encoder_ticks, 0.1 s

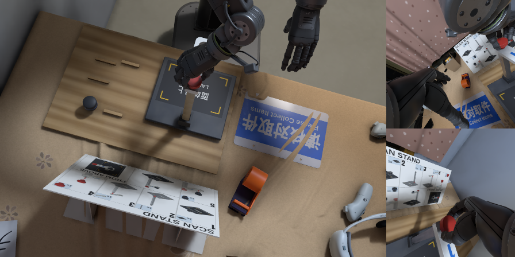R joints 111 9 -133 72 91 -79 121, 623 -140 333, 0 0 -100, 44 -90 0, 30, tips 11 18 104, 18 60 105, 3 61 105, -11 56 102, -23 57 91. L joints 114 29 -111 108 69 -68 85, 543 64 398, 0 0 -100, -100 0 0, 81, tips 13 10 103, 18 -89 104, 3 -90 105, -11 -90 102, -24 -88 86. Torso joints 827. Base. Camera 1013 -186 1164, -31 6 -95, -8 99 9
3310,2147,536,2862,3084,1144,3430,30,11,18,104,18,60,105,3,61,105,-11,56,102,-23,57,91,3344,2383,780,3279,2833,1274,3016,81,13,10,103,18,-89,104,3,-90,105,-11,-90,102,-24,-88,86,827,0,0,2048

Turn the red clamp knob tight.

3314,2111,505,2818,3141,1125,3453,16,16,41,97,17,47,102,3,54,103,-11,56,102,-23,57,91,3344,2383,780,3279,2833,1274,3017,81,13,10,103,18,-89,104,3,-90,105,-11,-90,102,-24,-88,86,827,0,0,2048
